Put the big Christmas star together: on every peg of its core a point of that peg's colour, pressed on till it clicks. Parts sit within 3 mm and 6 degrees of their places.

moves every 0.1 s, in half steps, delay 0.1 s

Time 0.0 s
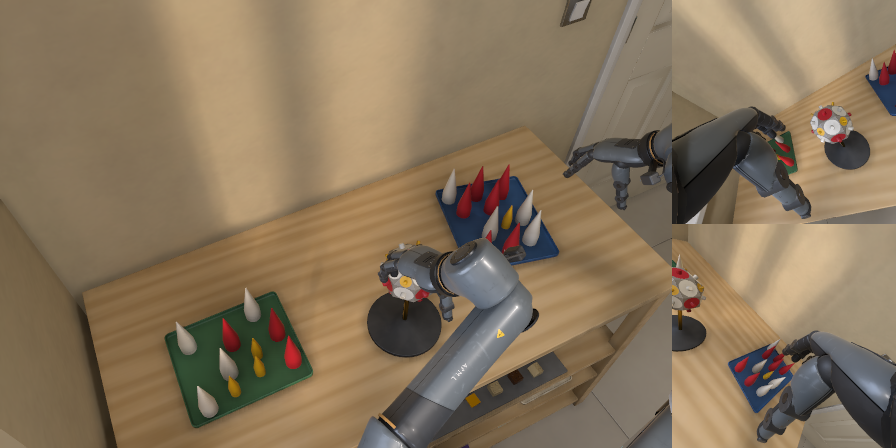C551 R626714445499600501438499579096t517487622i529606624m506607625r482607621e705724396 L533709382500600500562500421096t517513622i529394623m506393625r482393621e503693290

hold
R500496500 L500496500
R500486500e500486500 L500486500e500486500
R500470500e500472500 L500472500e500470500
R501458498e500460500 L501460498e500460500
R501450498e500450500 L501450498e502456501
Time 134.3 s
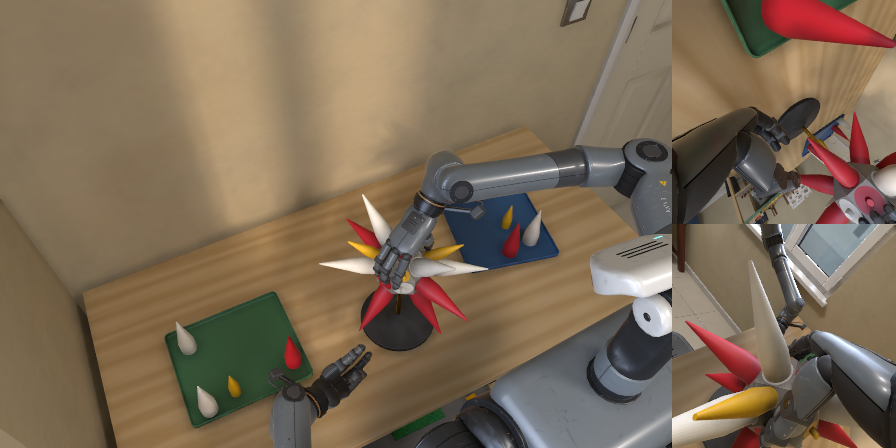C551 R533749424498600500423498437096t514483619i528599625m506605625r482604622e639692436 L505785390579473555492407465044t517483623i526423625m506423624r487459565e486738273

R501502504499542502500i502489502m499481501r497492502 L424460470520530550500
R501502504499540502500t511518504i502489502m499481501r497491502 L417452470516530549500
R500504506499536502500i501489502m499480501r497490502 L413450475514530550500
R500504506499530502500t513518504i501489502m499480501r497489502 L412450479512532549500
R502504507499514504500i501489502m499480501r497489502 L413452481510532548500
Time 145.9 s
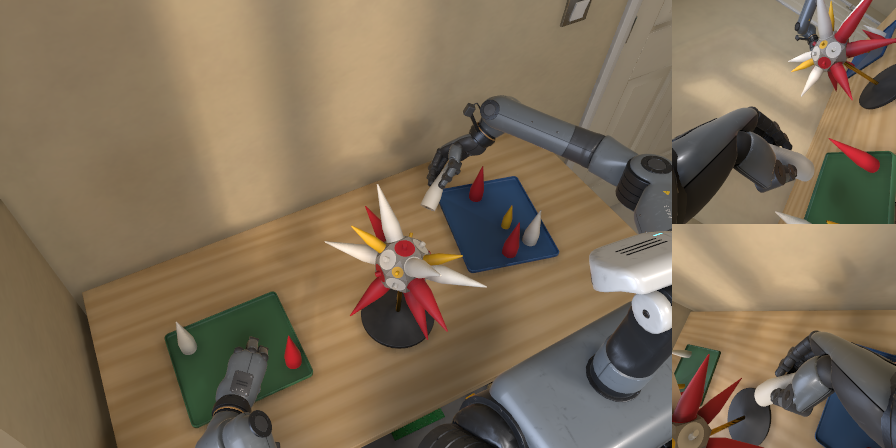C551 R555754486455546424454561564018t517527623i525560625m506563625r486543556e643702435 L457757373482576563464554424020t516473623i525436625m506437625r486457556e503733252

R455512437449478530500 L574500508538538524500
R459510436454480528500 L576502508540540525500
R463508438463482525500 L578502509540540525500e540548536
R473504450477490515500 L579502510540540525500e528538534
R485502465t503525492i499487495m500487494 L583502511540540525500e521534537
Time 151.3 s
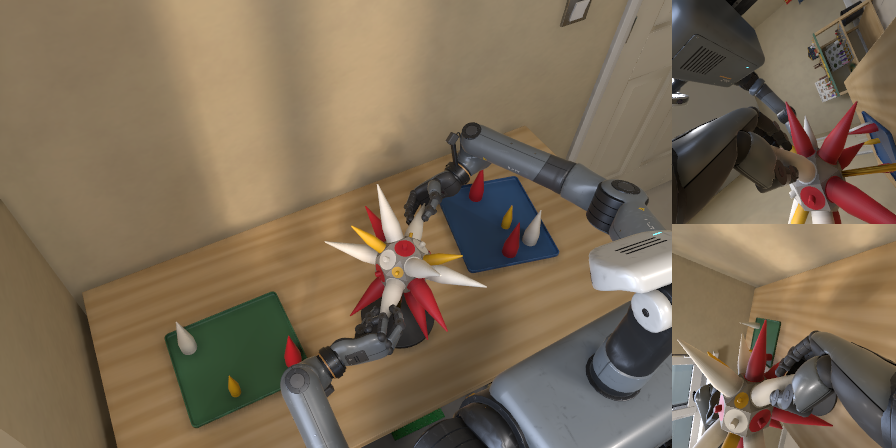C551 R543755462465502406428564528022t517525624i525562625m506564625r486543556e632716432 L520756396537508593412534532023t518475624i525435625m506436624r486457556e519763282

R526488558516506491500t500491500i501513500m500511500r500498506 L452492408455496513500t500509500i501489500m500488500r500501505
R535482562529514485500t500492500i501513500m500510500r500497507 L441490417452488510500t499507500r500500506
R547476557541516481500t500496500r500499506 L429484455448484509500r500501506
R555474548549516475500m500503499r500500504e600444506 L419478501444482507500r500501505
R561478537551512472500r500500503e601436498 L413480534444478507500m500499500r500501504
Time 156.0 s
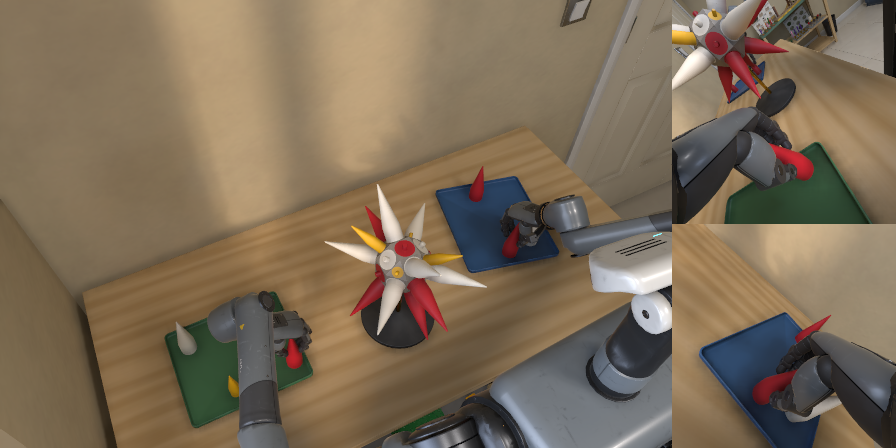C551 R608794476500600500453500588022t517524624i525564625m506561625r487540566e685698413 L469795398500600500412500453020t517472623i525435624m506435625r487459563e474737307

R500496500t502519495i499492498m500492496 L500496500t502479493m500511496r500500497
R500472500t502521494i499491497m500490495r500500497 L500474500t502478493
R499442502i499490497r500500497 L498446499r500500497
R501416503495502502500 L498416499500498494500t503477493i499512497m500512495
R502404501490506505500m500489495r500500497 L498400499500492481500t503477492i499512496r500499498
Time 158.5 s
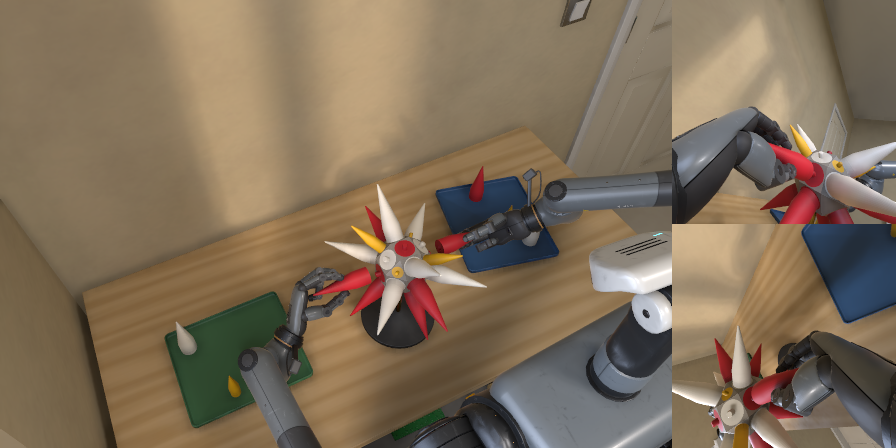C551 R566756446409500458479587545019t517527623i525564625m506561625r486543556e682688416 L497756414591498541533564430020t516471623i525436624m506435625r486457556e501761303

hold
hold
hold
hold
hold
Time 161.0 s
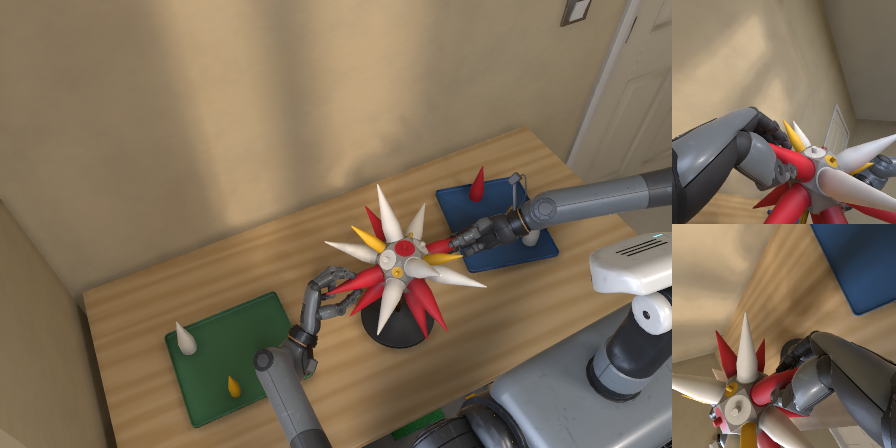C551 R559756442410504457482587546019t516527623i525564624m506561624r486543556e677686419 L504756416590498544535564432020t517472623i525436624m506436624r486457556e505763301

L498500499
R499500502m500486493
hold
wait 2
R503500503 L496500499500502500500
R505500504t503525491i499488496m500488494 L494500498
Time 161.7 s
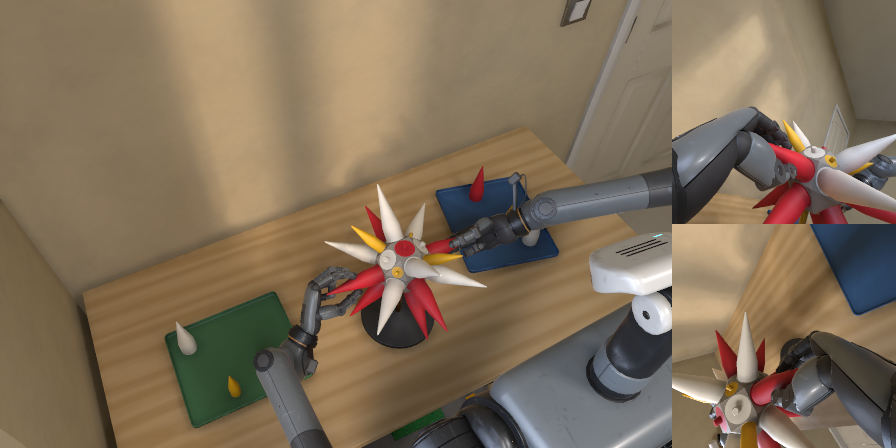C551 R559755442410504457482587546019t516527623i525564624m506561625r486543556e678686419 L504756415590498543535564432020t517471623i525435624m506436625r486457556e505763301

R505500504t503528490i499487496m500486493
L494500498
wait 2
R503500503500500500500t502514496i499493498m500493497 L496500501t501486496i499507498m500507497
Rt500501500i500499500m500499500 L496500501499500502500t500501500i500501500m500501500
R518500509t500499500i500501500m500501500 L481498493497500509500i500499500m500499500
R538500518t500499500i500502500m500502500 L461496484492500516500t500501500i500498500m500498500
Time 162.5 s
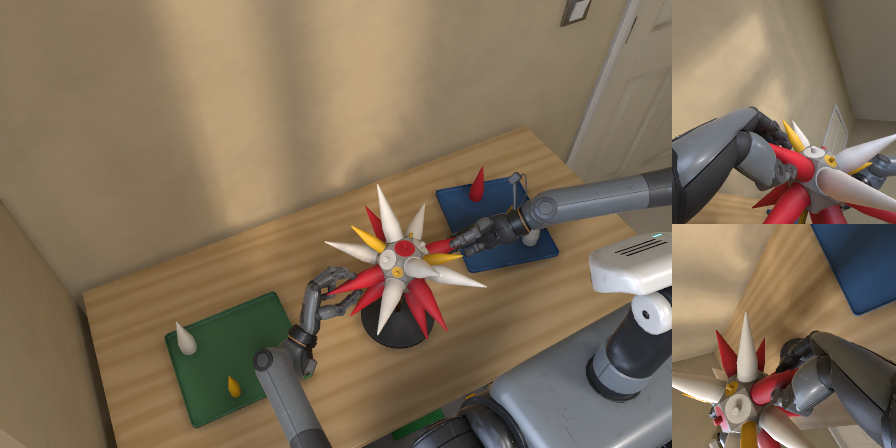C551 R560755442410504457482587546020t516526623i525565625m506561625r486543556e678686419 L504756415590498543534564431021t517472624i525435625m506435625r486457556e505763301

R564500529t500498500i500502500m500503500 L436494471487500529500t500501500i500497500m500497500
R581500540504498495500t500496500i500505500m500507500r500499502 L418494462482498538500t500504500i500495500m500495500r500501502e433452463
R584498550511498481500t500495500i501506500m500509500r500499505 L402494465475490540500t500509500i501490500m500490500r500501505e430442458
R577498558517498466500t500497500r500498507 L392496474470480536500t500510500m500490500r500501505e440438459
R562498563522498457500r500498506 L388498485467474533500t500507500r500501505e445434463
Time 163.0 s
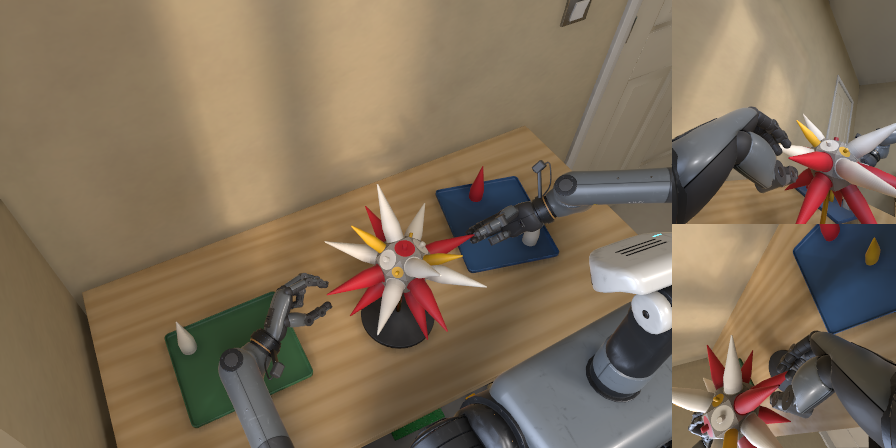C551 R579756453411516457491585551032t516522623i526570625m506570625r487541560e686682410 L482756407583533544519559421035t517479624i526427625m506427625r487458560e488749291

R548498562525498454500m500501499r500499505 L392500493463470531500r500501505
R538498560527498450500t501500500 L396500499461466531500r500501505
R534498559527500448500r500500502 L403502503459464530500
R532500558528500446500 L409504505459466532500
R530502558528498446500r500500501 L411504506456466533500
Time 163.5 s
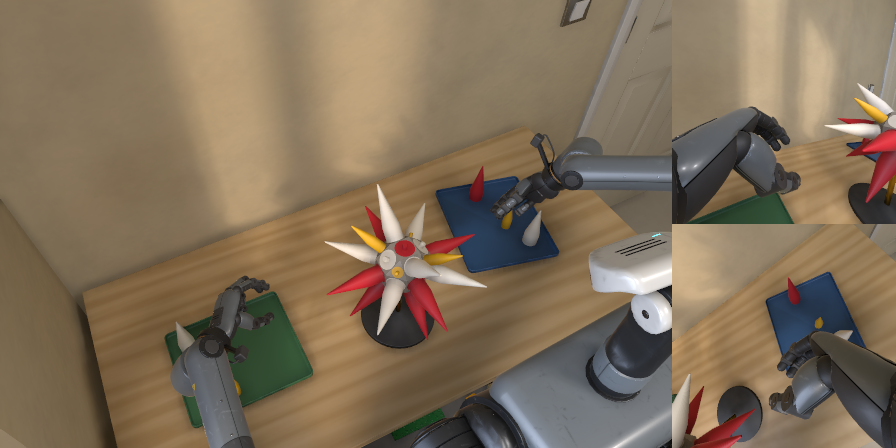C551 R592757469430562465526568569034t517521623i526572625m506572624r487540566e684680412 L452758406554571546530535411045t516484624i526423625m506422625r487460567e474727285

R528504559530498447500 L412506509457466531500
R529506561530498447500 L407508509457468531500
R529510561530498447500 L401514509457468531500
R529516561530500447500e454514539 L397518509458470529500
R528528563527500450500 L399530510460474528500
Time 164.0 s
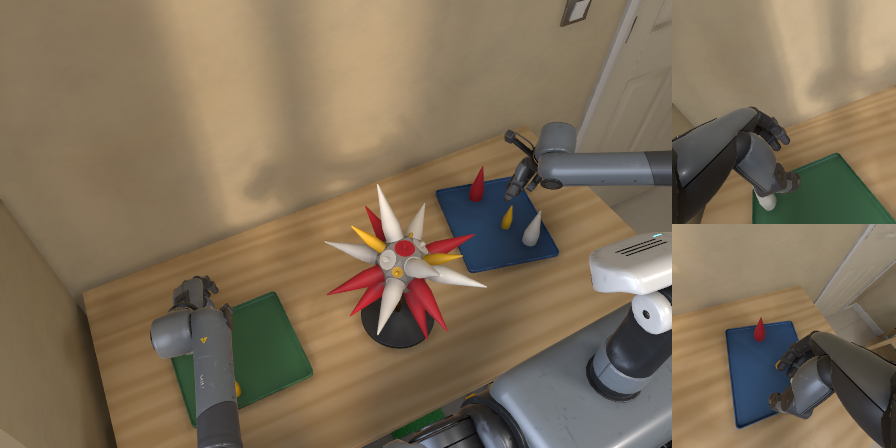C551 R603760486471594485549528582034t517521623i526572625m506572624r487540567e674683421 L425761407519596522550510414045t516484624i526423625m506422625r487460567e465712296

R527538561524498458500 L405540510465478526500
R520546544517498470500 L433546510474484518500
R513546524511498483500 L463544508485492512500
R505528508 L487530502
R500508500503500497500 L498512499499500504500
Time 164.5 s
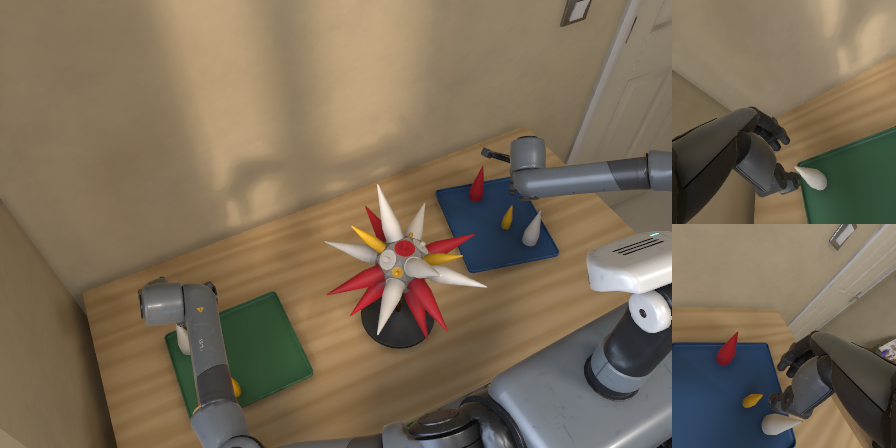C551 R610770498499600499553501585034t517521623i526572625m506572624r487540567e667689427 L406770408501600501561500421045t516484624i526423625m506422625r487460567e465716310

hold
hold
hold
hold
R500534500499500502500t500502500i500497500m500498500
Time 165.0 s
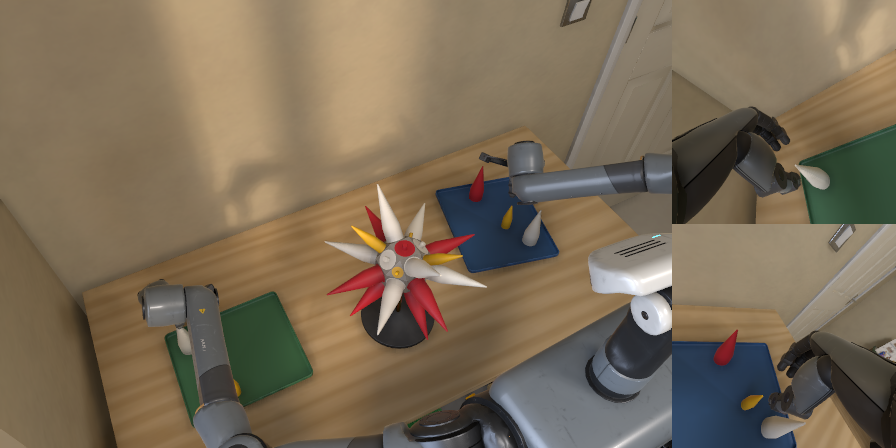C551 R610771498500600500553500585034t517521623i526572625m506572624r487540567e666690427 L405771408500600500561500421045t516484624i526423625m506422625r487460567e465717311

R499570497t500505500i499494500m500496500
R499594496m500496500
R501598498t500504500i499494500m500496500e478544509
R501582498t500504500i499494500m500496500e475536510
R499554497i499494500m500496500
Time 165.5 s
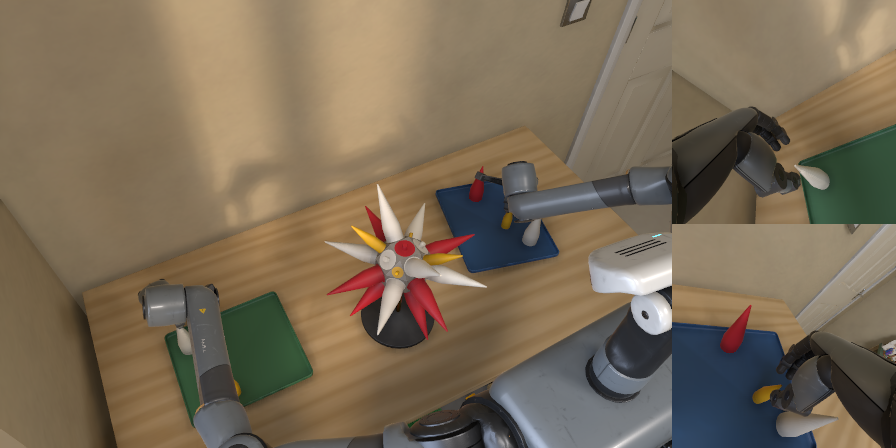C551 R610792498500600500553501585023t517526623i525565625m506567624r487540567e661700430 L405771408500600500561500421045t516484624i526423625m506422625r487460567e465717311

R499528497t500503500i499494499m500496500
R501508498t500504500i499494499m500496500
Rt500504500i499495500m500496500
Rt500504500i500496500m500496500
Rt500499500i500495500m500498500
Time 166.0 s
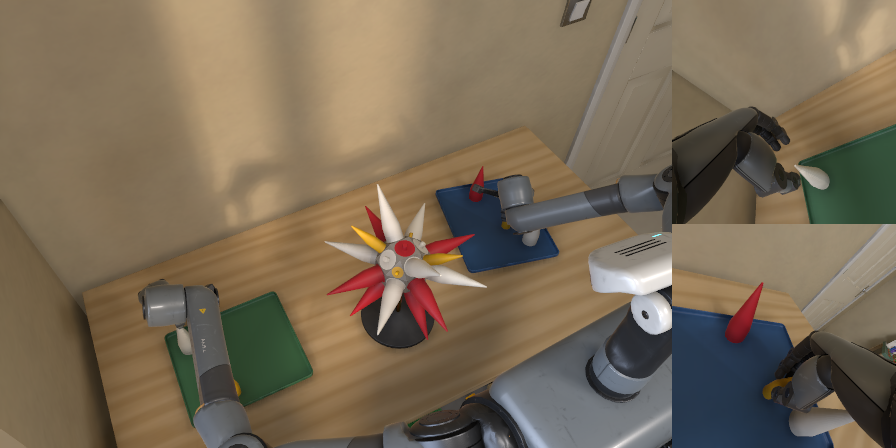C551 R609797498500600500553500585012t517531624i524557625m506561624r487540567e660702430 L405771408500600500561500421045t516484624i526423625m506422625r487460567e465717311

Rt500508498i500497499m500497499r500500499
Rt501518494i499493497m500493497r500500497
Rt503527490i499490495m500490495
Rm500489494r500500497
Rt503524491i499489496m500486494r500500497
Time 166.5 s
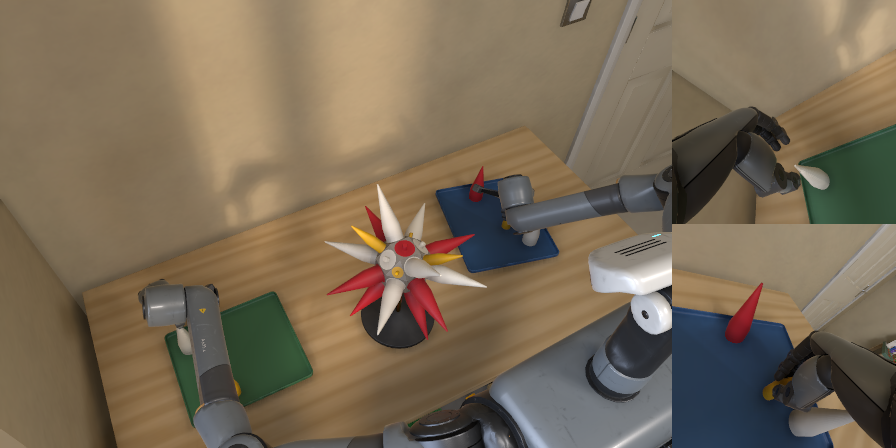C551 R609797498500600500553500585007t517534623i524554624m506561625r487540564e660702430 L405771408500600500561500421045t516484624i526423625m506422625r487460567e465717311

R500496500t503524490m500485493r500500497
R500476500i499489495r500500497
R502448501t503525490r500500497
R502418501497500501500
R500398500496500501500r500501498
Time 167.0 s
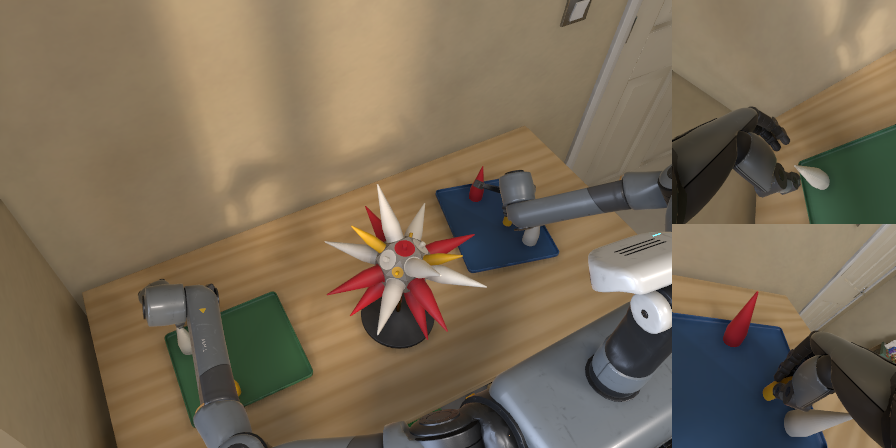C551 R610789498499600500553500585005t517535623i524552624m506561625r487540559e663697429 L405772408500600500561500421045t516484624i526423625m506422625r487460567e465717311

R499384502490498503500e521442489
R497376503483498507500e517438487
R487376500475498510500m500484492r500501499e508446490
R471384492471498511500e492456497
R447396483467498514500
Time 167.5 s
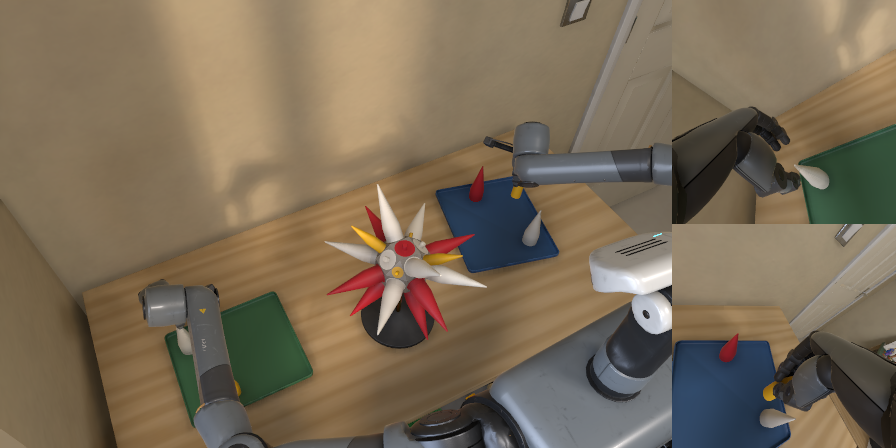C551 R607757497493599486551516585005t517535623i524552623m506561625r487542558e667683426 L405772408500600500561500421045t516484624i526423625m506422625r487460567e465717311

R425414473463498514500i499490496r500501499
R408432465461496514500
R397446461463496514500
R394458458463498514500
R395466456462498516500
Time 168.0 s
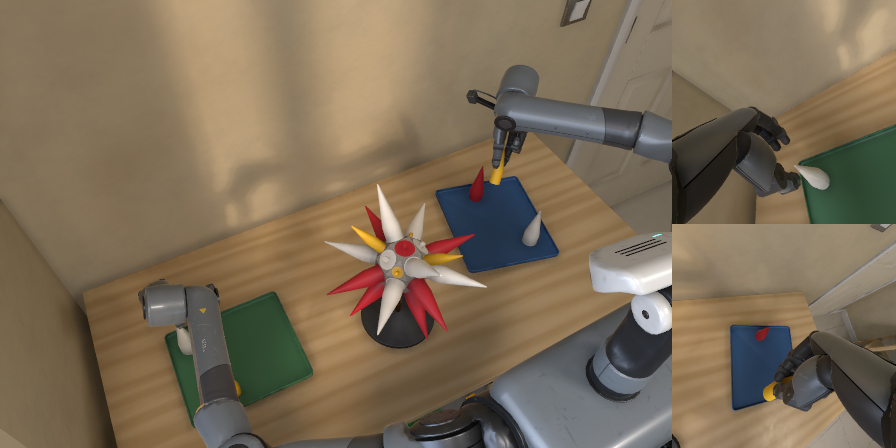C551 R584737487481587454544549575005t517535623i524552624m506561625r486543556e651680432 L405771408500600500561500421045t516484624i526423625m506422625r487460567e465717311

R394472453465496515500e419502518
R393480449467496514500e419502513
R393486444470498513500e423510508
R396494439474498512500e430514505
R411508434480498510500e451516501
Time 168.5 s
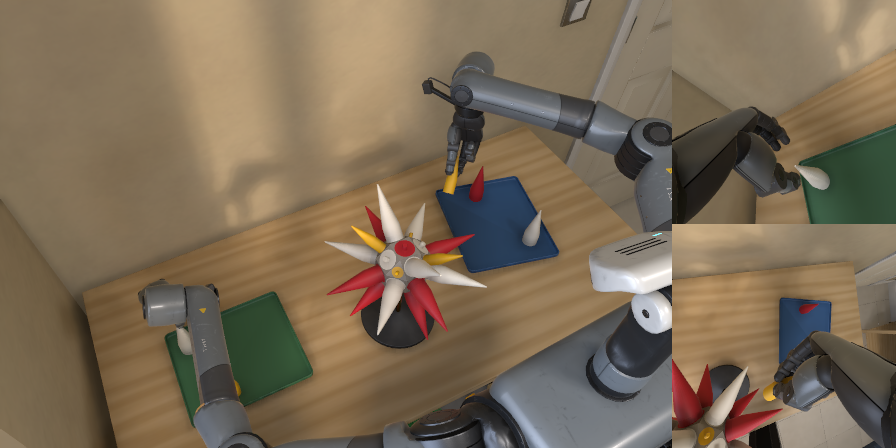C551 R554730472473565429534575556005t517535623i524552624m506561625r486543556e630682435 L405772408500600500561500421045t516484624i526423625m506422625r487460567e465717311

R431520431485500507500e471516502
R457528442e491510501
R479526458497500501500
R493514478499500502500
hold
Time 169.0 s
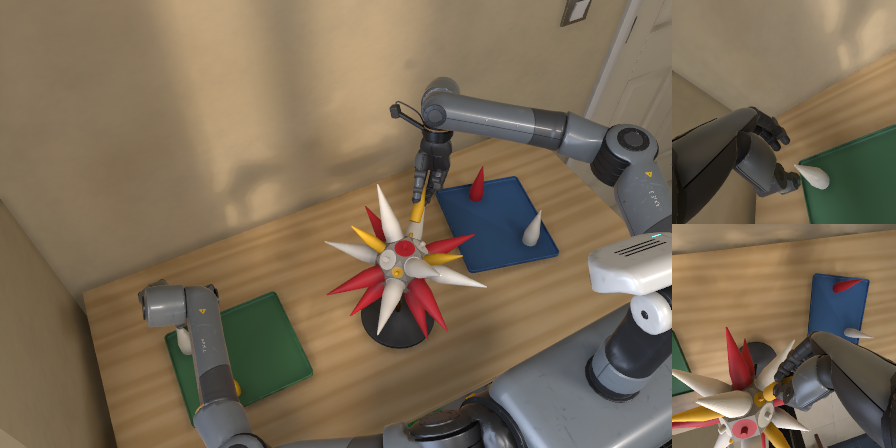C551 R540736457471557423531582549005t517535623i524552624m506561625r486543556e626685435 L405771408500600500561500421045t516484624i526423625m506422625r487460567e465717311

R500500500
hold
R500500500
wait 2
R501500498
R498500493502502501500
R498500489504504501500
